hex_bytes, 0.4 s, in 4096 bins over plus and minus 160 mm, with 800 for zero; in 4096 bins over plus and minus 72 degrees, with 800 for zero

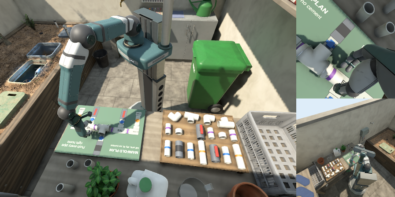R -386 781 378, 7 80 60, -10 60 -79, 40, tips 14 19 124, 24 75 125, 6 75 126. Base. Camera 1732, -2 79 61, 100 2 0

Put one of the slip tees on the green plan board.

78079C75A80080080093C800800800800800800800800800800800800
